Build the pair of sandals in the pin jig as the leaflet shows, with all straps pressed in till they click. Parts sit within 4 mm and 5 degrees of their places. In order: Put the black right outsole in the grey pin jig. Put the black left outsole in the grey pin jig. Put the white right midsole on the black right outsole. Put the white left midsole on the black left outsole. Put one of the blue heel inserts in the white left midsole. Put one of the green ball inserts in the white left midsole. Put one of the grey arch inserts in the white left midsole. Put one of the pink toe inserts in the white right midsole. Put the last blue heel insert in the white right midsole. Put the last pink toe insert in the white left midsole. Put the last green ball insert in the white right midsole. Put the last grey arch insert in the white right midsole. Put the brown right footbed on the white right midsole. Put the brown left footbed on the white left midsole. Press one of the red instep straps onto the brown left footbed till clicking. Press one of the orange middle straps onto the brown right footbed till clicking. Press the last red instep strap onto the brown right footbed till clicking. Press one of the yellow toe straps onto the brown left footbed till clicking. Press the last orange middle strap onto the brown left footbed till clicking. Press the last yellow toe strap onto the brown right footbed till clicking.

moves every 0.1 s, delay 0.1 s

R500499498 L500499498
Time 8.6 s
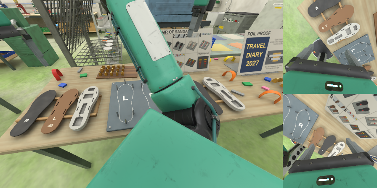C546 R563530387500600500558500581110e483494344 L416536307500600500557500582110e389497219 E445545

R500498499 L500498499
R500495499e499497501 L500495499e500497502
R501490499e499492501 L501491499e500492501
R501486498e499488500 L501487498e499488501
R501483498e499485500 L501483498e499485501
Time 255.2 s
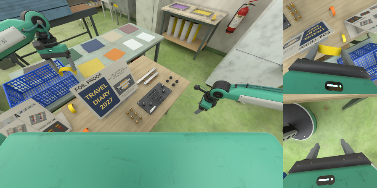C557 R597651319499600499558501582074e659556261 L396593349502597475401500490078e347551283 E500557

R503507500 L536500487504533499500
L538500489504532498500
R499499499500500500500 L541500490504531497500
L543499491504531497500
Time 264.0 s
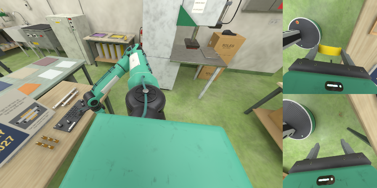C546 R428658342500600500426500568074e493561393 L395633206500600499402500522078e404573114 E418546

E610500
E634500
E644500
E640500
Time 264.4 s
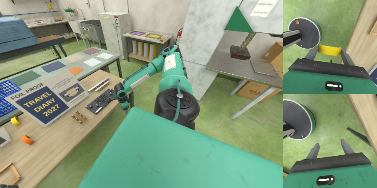C546 R476658361500600500458500591074e556561383 L393633248500600499418500558078e367573159 E440546

E623500
E594500
E558500
hold
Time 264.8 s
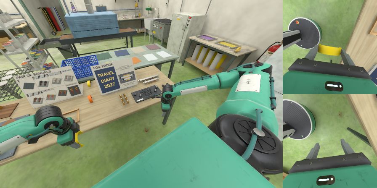C546 R546658354500600500511500599074e626561331 L417633300499600499460500592078e348573238 E471546

hold
hold
hold
hold
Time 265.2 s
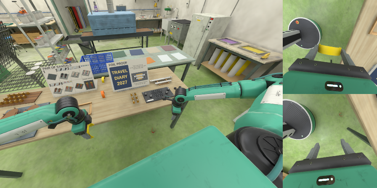C546 R558658349500600500521500598074e635561318 L424633308499600499469500595078e350573253 E477546

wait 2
R500501499 L500501499
R500504499e499505502 L500504499e500505501
R500507499e499509502 L500508499e500510500
R499510499e499513501 L499510499e500512500
R499513499e499514502 L499513499e500514500
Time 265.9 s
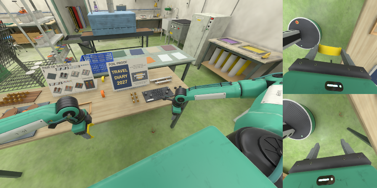C546 R558658349500600500521500598074e635560318 L424633308499600499469500595078e350573253 E477546

R500517499e499519502 L500518498e500518500
R500519499e499519502 L500520499e500520501
R500523498e498521503 L500523499e500523501
R499526499e498524503 L500526499e500525500
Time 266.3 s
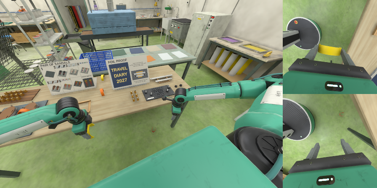C546 R558659349500600500521500598074e635561318 L424634308499600499469500595078e350573253 E477546

R500524499e498523503 L500524499e500524500
R500522499e499522502 L500522498e500523500
R500521499e499523501 L500522498e500523500
R500520498e499521501 L499520499e500521500
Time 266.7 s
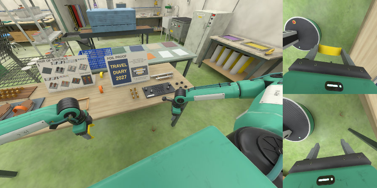C546 R558660349500600500521500598074e635561319 L424635308499600499469500595078e350574253 E477546

R500519499e499520501 L499519499e500521500
R499519499e499521502 L500520499e500521501
R499520499e499522501 L500521499e500522501
R500522499e499523501 L500522499e500523501
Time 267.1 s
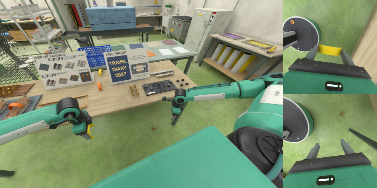C546 R558660349500600500521500598074e635561319 L424635308499600500469500595078e350574253 E477546

R500521499e499523501 L500522499e500523500
R500520499e499521501 L500521499e500522500
R500519499e499520502 L500520499e500521500
R500519499e499520502 L500519499e500520500
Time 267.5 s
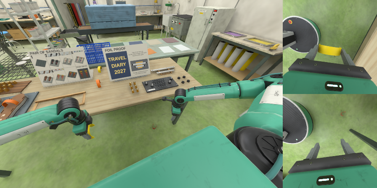C546 R558660349500600500521500598074e635561319 L424635308499600499469500595078e350574253 E477546

R500518499e499519501 L500518499e500519500
R500516499e499517502 L499516499e500517500
R499517499e499518502 L499517498e500518500
R499519499e499520502 L500519498e500520500
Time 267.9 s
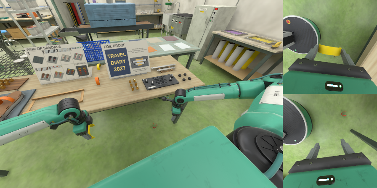C546 R558661349500600500521500598074e635561319 L424635308499600499469500595078e350574253 E477546

R500517499e499519501 L500518499e500519501
R500519499e499520501 L500519500e500521501
R500520499e499522501 L500520499e500522501
R500522499e499524501 L500522499e500523500
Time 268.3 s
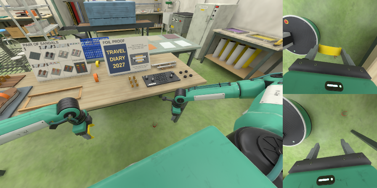C546 R558660349500600500521500598074e635561319 L424635308499600499469500595078e350573253 E477546

R500520499e499522501 L500521499e500522500
R500519499e499520501 L499520499e500521500
R499521499e499522502 L500521499e500522500
R499520499e499521502 L500520499e500521500
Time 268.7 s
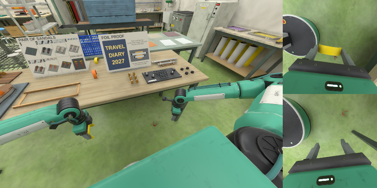C546 R558660349500600500521500598074e635561319 L424635308499600499469500595078e350574253 E477546

R500519499e499519502 L500519499e500519501
R500519499e499521501 L499520499e500521500
R500520499e499521501 L500520499e500522500
R500519499e499520501 L500519499e500520501
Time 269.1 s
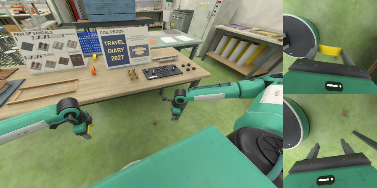C546 R558660349500600500521500598074e635561319 L424635308499600499469500595078e350574253 E477546

R500520500e499521501 L500520499e500521501
R500522500e499523501 L500523499e500524500
R500521499e499523501 L500522499e500523500
R500521499e499522501 L499521500e500522500
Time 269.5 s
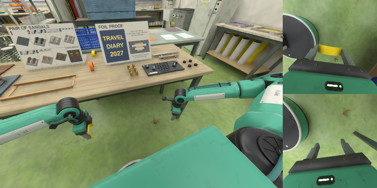C546 R558660349500600500521500598074e635561319 L424635308499600499469500595078e350574253 E477546

R500520499e499521501 L499520499e500522500
R500520500e499522501 L500521499e500522500
R499519499e499521501 L500520499e500521501
R500519499e499521501 L500519499e500520501
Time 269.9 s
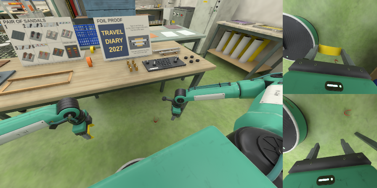C546 R558660349500600500521500598074e635561319 L424635308499600499469500595078e350574253 E477546

R500517499e500522500 L500517499e500521501
R500513500e501519499 L500513500e500517501
R500510499e500514500 L500510500e500513500
R500507499e499508501 L499507499e500508500
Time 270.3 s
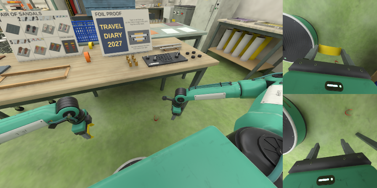C546 R558658349500600500521500598074e635560318 L424633308499600499469500595078e350573253 E477546

L499504499
hold
hold
hold
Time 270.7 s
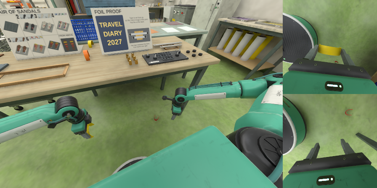C546 R558658349500600500521500598074e635560318 L424633308499600499469500595078e350572253 E477546

hold
R500501500 L500501499
R500505500e499506502 L500505499e500506500
R499510499e499512501 L500511499e500512500
R499516499e499518501 L500516499e500518500
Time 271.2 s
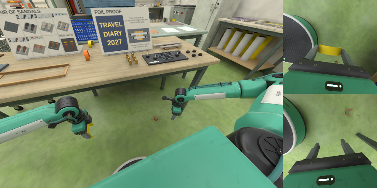C546 R558658349500600500521500598074e635560318 L424633308499600500469500595078e350573253 E477546

R500520499e499520501 L500520500e500521500
R500524500e498521503 L500525500e501523501
R500524500e498521503 L500525499e501523500
R500520499e498519502 L500520499e500520500
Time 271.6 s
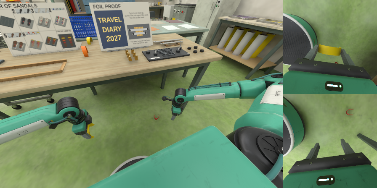C546 R558660349500600500521500598074e635561319 L424634308499600499469500595078e350573253 E477546

R500518499e499519501 L500518499e500520500
R499517499e500520501 L500518499e500520500
R500519499e499521501 L500520499e500521500
R500520499e499521501 L500520499e500521500
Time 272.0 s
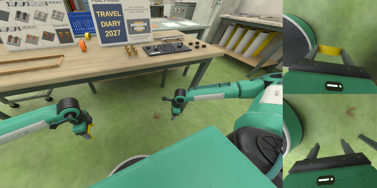C546 R558660349500600500521500598074e635561319 L424635308499600499469500595078e350574253 E477546

R500520500e499521501 L500520499e500521500
R500519500e499520501 L500519500e500520500
R500516499e499517501 L500516500e500517501
R500517499e499518501 L500518499e500519501
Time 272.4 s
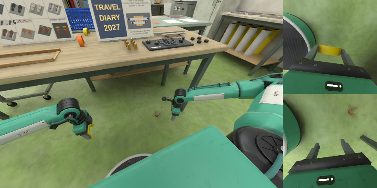C546 R558661349500600500521500598074e635562319 L424635308499600499469500595078e350574253 E477546

R500521500e499522501 L500522499e500522500
R500520500e499521501 L499520499e500521500
R500520499e499521501 L500519500e500521500
R500517499e500520500 L500518499e500520500
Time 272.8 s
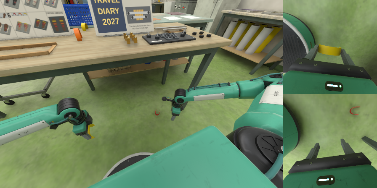C546 R558660349500600500521500598074e635561319 L424635308499600499469500595078e350574253 E477546

R500518499e500520500 L500519500e500520501
R500519500e499521501 L500520500e500521500
R500518500e499519501 L500518500e500519500
R500516500e499517501 L500516499e500517500
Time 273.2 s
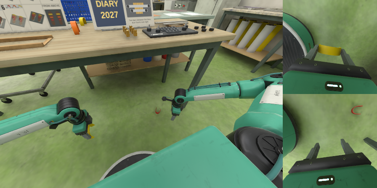C546 R558660349500600500521500598074e635561319 L424635308499600499469500595078e350574253 E477546

R499513500e500517500 L500514499e499516500
R500509499e501515499 L500510499e499514500
R500504499e501508499
hold
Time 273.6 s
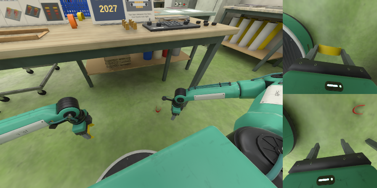C546 R558659349500600500521500598074e635561318 L424634308500600499469500595078e350573253 E477546

L499499500
hold
hold
R499503504500496497504
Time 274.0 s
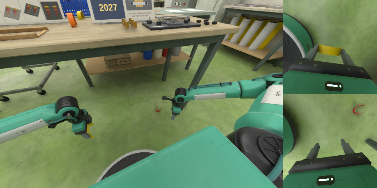C546 R558658349500600500521500598074e635561318 L424633308499600499469500595078e350573253 E477546

R498508509499492494500
R497515516499486490500
R496520522499481487500
R495522525500479486500
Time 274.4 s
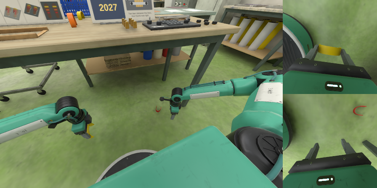C546 R557662353508600499510500600078e629561326 L424633308499600499469500595078e350573253 E477546

R495522526502478485500
R495522528503477484500e460517530
R494522528504477485500
R494523528505478486500
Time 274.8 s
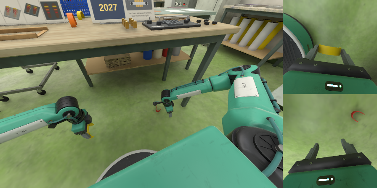C546 R555672364529595507477500597078e613566340 L424633308499600499469500595078e350573253 E477546

R493522530507477485500e464518519
R493521530509477486500e467523514
R493521530509478487500e471523510
R492521530510478488500e475525506
